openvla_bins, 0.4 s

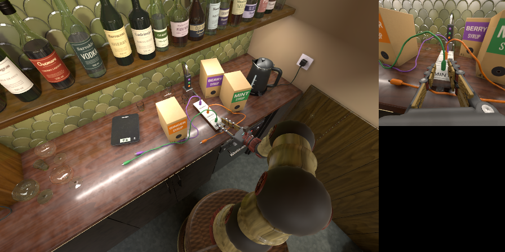R 196 -16 1041, -65 -51 56, 73 -61 31, 33. Base. Camera 921, 0 -56 -83

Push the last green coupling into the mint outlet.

108 147 100 184 129 60 64 128 128 128
